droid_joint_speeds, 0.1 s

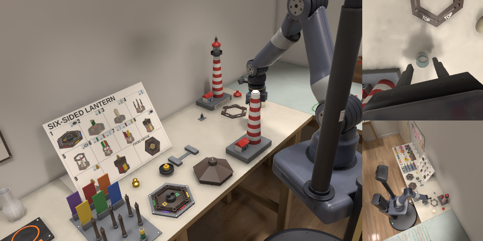R joints -12 33 105 0 42 -24, 427 79 59, -1 0 -100, 58 -81 0, 53. Torso joints 526. Base. Camera -595 733 772, 82 -25 -52, -34 -94 -8

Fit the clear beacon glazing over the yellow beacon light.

[0.00, 0.21, 0.02, 0.00, -0.24, 0.00, 0.52, 0.000, 0.000, 0.000, 0.00]
